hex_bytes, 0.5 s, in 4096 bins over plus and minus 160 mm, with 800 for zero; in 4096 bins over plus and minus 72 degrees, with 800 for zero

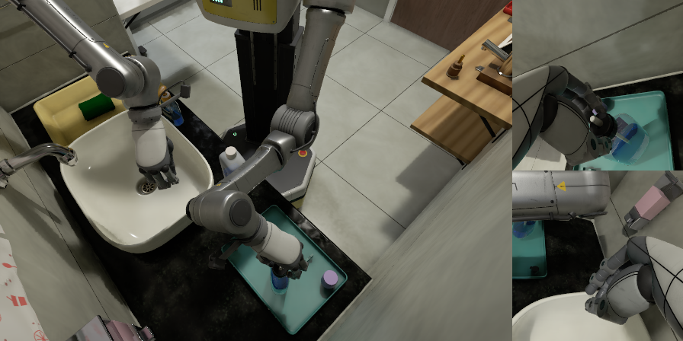R -226 609 363, 0 100 0, 8 0 -100, 3, tips 17 41 134, 26 60 135, 7 60 135, -11 44 71. L 24 716 178, 0 100 0, -95 0 31, 29, tips 15 -29 134, 26 -75 135, 7 -72 135, -11 -44 65. Base. Camera 856, -4 85 52, 100 4 0

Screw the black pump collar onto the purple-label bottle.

7FB7FD800800800800F83800800800800800800800800800800800800803804872803803982DF77FE8038038047EF8078057F87FD8007EE7DB800800800
